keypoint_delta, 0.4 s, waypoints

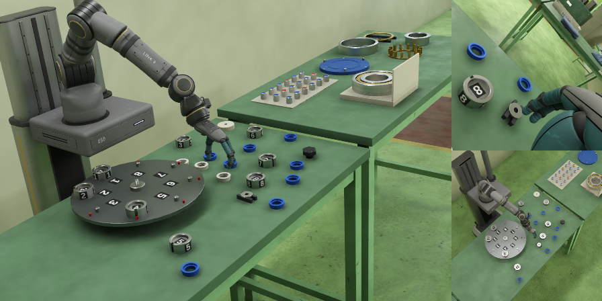R -80 692 1490, -1 100 0, 73 1 -69, 68, tips 13 -1 105, 20 80 106, 5 80 106. Base. Camera 783, -4 41 91, 100 9 0

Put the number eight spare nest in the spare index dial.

R589536515487500466517499530t500500500i500500500m500501500 B500500500
